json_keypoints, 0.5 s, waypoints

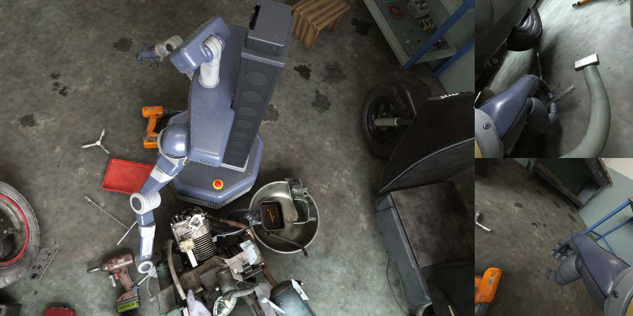R 421 -302 335, 20 0 -98, 98 0 20, 30, tips 15 25 125, 21 69 125, 4 69 126, -12 70 122, -27 72 109. L 29 637 8, -10 -5 -99, 91 -40 -7, 0, tips 17 -38 105, 19 -58 107, 7 -45 63, -10 -42 56, -22 -42 51. Base. Camera -105 605 1641, -2 -38 -92, -97 -22 11
{"right": {"points": [398.0, -302.0, 453.1, 397.2, -302.3, 330.6, 445.8, -302.1, 340.3], "thumb": [15.2, 24.8, 124.7], "index": [21.3, 69.4, 125.4], "middle": [4.1, 69.3, 125.7], "ring": [-12.4, 70.2, 122.0], "little": [-27.1, 71.8, 108.9]}, "left": {"points": [40.6, 643.3, 127.6, 37.8, 632.9, 7.7, 19.5, 640.9, 9.1], "thumb": [17.5, -38.5, 104.9], "index": [18.8, -58.3, 107.2], "middle": [6.6, -44.9, 63.1], "ring": [-9.7, -42.4, 56.2], "little": [-21.7, -41.6, 51.3]}, "base": [0.0, 0.0, 0.000]}

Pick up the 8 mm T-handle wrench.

{"right": {"points": [398.0, -302.4, 452.9, 397.0, -302.4, 330.4, 445.9, -302.2, 340.1], "thumb": [15.2, 24.6, 124.7], "index": [21.2, 69.5, 125.4]}, "left": {"points": [44.8, 639.0, 134.9, 38.8, 628.8, 15.1, 20.6, 636.7, 17.0], "thumb": [18.9, -47.0, 99.9], "index": [20.8, -47.3, 100.2], "middle": [6.6, -44.8, 63.1], "ring": [-10.1, -42.1, 55.8], "little": [-21.0, -40.7, 52.1]}, "base": [0.0, 0.1, 0.000]}
